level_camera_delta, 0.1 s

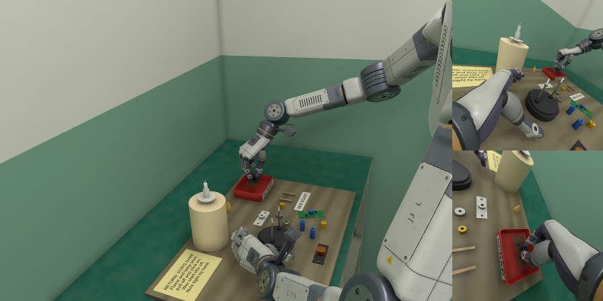R 50 630 1124, -1 100 0, -89 -1 -45, 2, tips 15 34 124, 16 57 125, 6 45 63, -10 42 56, -22 42 50. L 63 647 797, 37 50 78, 83 20 -52, 96, tips 15 24 116, 21 -118 116, 5 -119 118, -12 -119 114, -28 -115 94. Base. Camera 696, -3 43 90, 100 6 0

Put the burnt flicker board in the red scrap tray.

R503525499498505502498t501510497i502490497m500499500r500500500l501499500 L500500500t500500500i500500500m500500500r500500499l500500500 B500500500
